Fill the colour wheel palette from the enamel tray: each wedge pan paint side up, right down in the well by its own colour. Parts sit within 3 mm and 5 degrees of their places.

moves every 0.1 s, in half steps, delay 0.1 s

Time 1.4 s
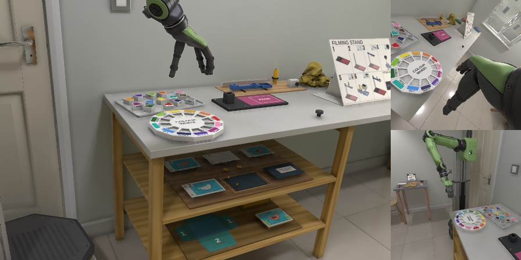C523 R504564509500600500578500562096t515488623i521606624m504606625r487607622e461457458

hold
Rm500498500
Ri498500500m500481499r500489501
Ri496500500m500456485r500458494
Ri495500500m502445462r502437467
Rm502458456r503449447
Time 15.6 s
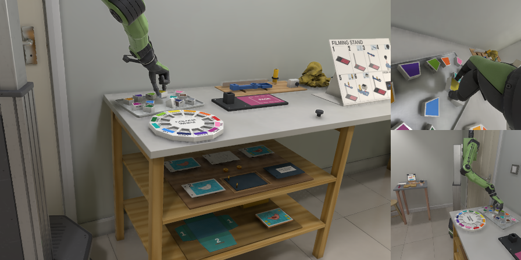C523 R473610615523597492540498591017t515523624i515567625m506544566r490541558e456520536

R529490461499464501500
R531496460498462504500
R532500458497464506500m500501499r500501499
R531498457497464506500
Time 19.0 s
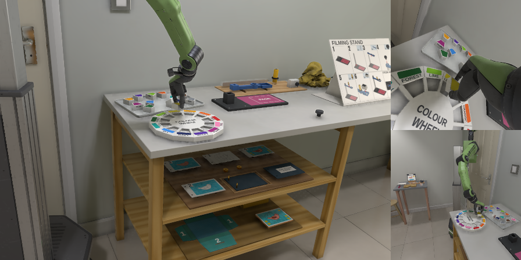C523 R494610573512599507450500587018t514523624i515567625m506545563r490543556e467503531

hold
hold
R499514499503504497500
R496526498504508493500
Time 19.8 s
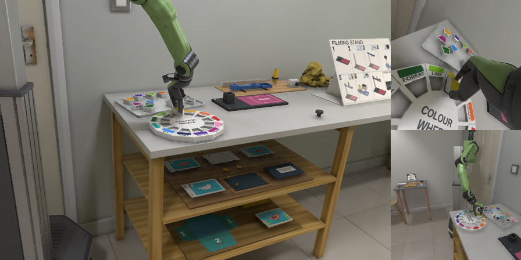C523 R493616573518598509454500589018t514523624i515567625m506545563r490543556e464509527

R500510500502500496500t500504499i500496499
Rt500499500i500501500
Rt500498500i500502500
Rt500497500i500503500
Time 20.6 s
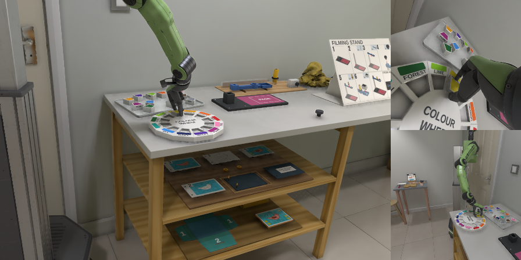C523 R493618573521597510455500589026t514517624i515574626m506544566r490541558e463510527

Rt500498500i500503500m500500506r500499506
R500492500500498503500t500497500i500504500m500501504r500499505
R503480500497496506500m500501503
R510468496493496510500
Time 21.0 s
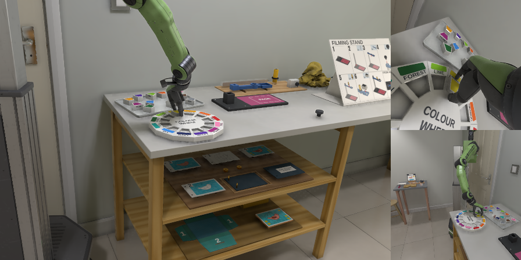C523 R493616573519598510454500589031t514515624i515579626m506543573r490540565e464508527

R516462488491498514500
R524468458488508517500
R529474432487516518500
R528478419485522517500
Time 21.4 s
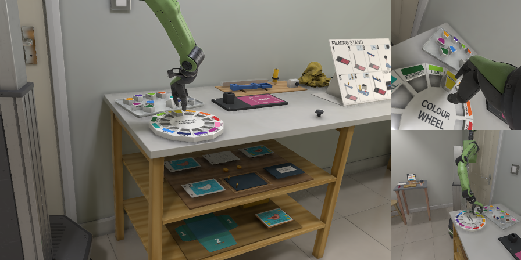C523 R497610567509600503456502590032t514514624i515580626m506544574r490540566e467503529

R524480417487522515500
R518482431488518511500
R511484451491512508500
R506490472494508505500
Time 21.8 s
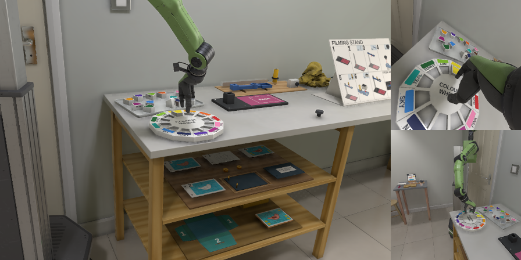C523 R501606551499600493469506595032t514514624i515580626m506544574r490540566e466502526

R503496486
R500498494499502501500
hold
hold
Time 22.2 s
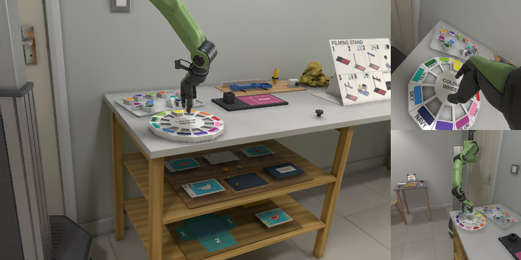C523 R502605547497600491472508596032t514514624i515580626m506544574r490540566e466501525

hold
B500500503
B500500512
B500500526
R498500504 B500500540
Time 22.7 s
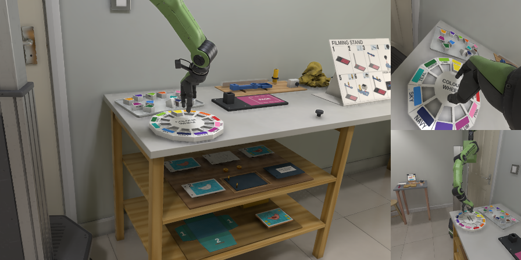C523 R501605551497600491470507595032t514514624i515580626m506544574r490540566e466501529

B500500552
R498500504 B500500562
R500500503 B500500569
B500500574
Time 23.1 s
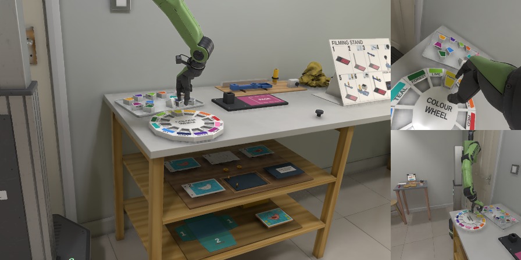C523 R495605575499600491455508589032t514514624i515580626m506544574r490540566e464501550

R499500501 B500500577
B500500577
B500500574
B500500569
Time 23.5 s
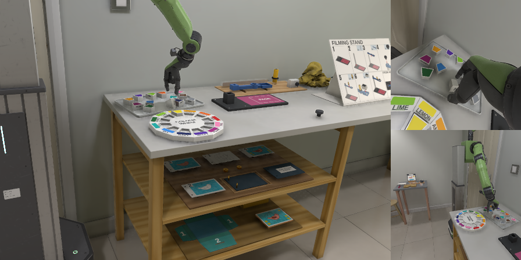C523 R480605607501600491436508577032t514514624i515580626m506544574r490540566e456501575

B500500561
B500500552
B500500540
R501500499 B500500527
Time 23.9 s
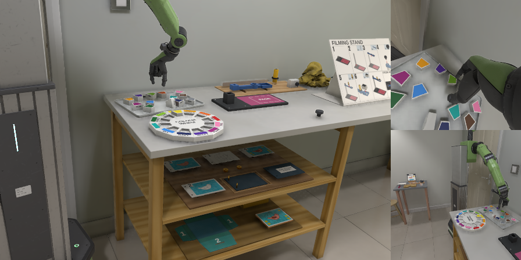C523 R464605628502600491424508564032t514514624i515580626m506544574r490540566e447501591

R503500497 B500500513
R504500496 B496500503
B487500499
B474500499
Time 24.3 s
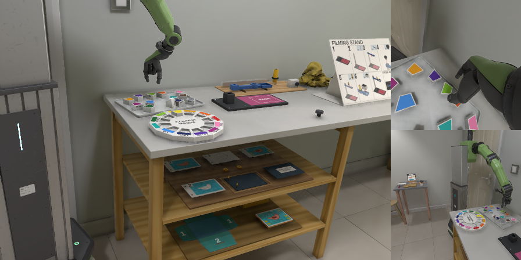C523 R462605631503600491422508562032t514514624i515580626m506544574r490540566e447501591

B462500500
B452500501
B444500501
B438500501
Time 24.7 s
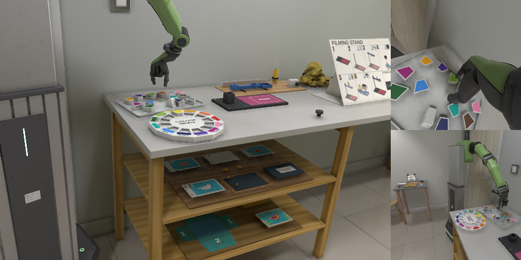C523 R474605619503600491422508562032t514514624i515580626m506544574r490540566e460501578

B434500501
B434500501
B435500501
B439500501
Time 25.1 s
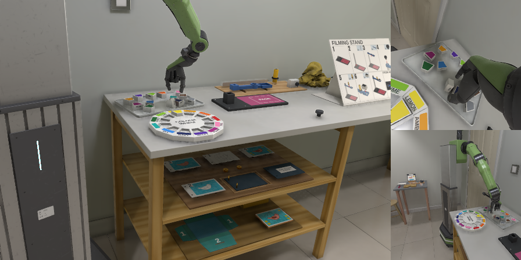C523 R493605599503600491421508561032t514514624i515580626m506544574r490540566e479501558

B445500501
B454500501
B464500501
B476500500
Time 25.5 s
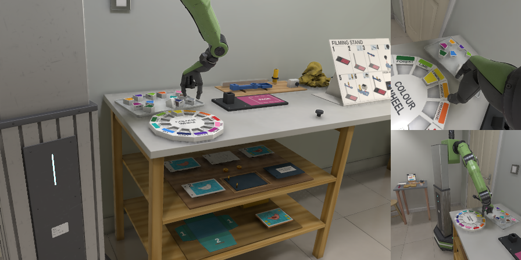C523 R508605583503600491421507561032t514514624i515580626m506544574r490540566e493502543

B488500500
B497500494
B500500483
B501500473
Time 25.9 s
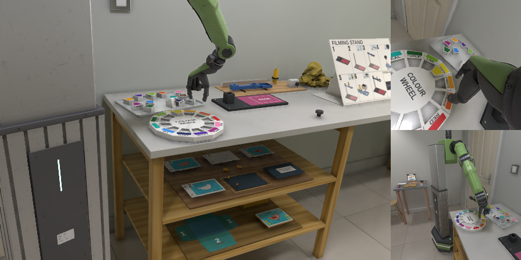C523 R512605578503600491422508563032t514514624i515580626m506544574r490540566e496502539

B500500477
hold
hold
hold
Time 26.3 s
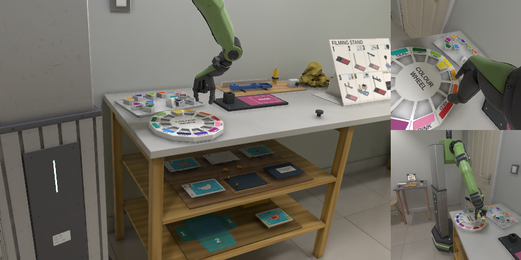C523 R517605572502600491425507566032t514514624i515580626m506544574r490540566e499502535

hold
hold
hold
R490486515498498504500
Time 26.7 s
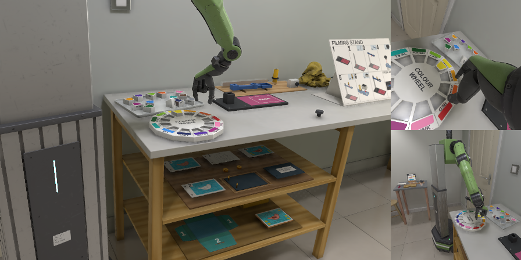C523 R517605573502600491425508566032t514514624i515580626m506544574r490540566e499501535

R476470533494496508500
R463454551491492514500
R457446560490492515500
R456442561488492517500
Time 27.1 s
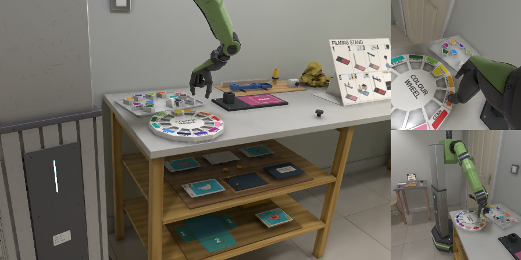C523 R510596583494599485421504562032t514514624i515580626m506544574r490540566e497497544

R453442558488490517500
R449440557487490515500
R449440557487490512500
R449440554487490512500
